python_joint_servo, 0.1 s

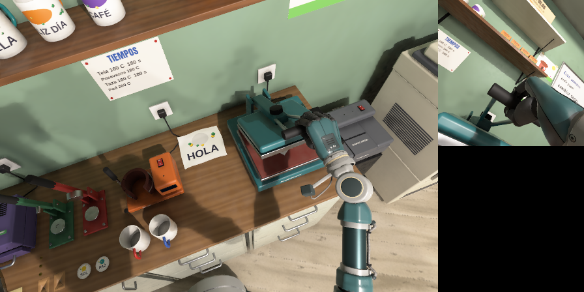R joints -31 35 56 111 110 -31 -56, 414 -518 364, 84 -1 -54, 54 0 84, 0, tips 16 35 123, 21 48 123, 4 49 123, -13 49 121, -28 57 110. Torso joints 842. Camera 79 -231 951, 52 -7 -85, -33 -94 -12
arm.servo_j([-0.540, 0.605, 0.970, 1.929, 1.922, -0.547, -0.976])
arm.gripper.move(0.000)
arm.move_thumb(0.016, 0.035, 0.123)
arm.move_index(0.021, 0.048, 0.123)
arm.move_middle(0.004, 0.049, 0.123)
arm.move_ring(-0.013, 0.049, 0.121)
arm.move_little(-0.028, 0.057, 0.110)
torso.move(0.842)

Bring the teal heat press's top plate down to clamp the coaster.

arm.servo_j([-0.420, 0.389, 0.997, 1.850, 2.075, -0.722, -1.303])
arm.move_thumb(0.017, 0.050, 0.117)
arm.move_index(0.020, 0.043, 0.121)
arm.move_middle(0.004, 0.048, 0.123)
arm.move_ring(-0.013, 0.049, 0.122)
arm.move_little(-0.026, 0.050, 0.108)
torso.move(0.843)
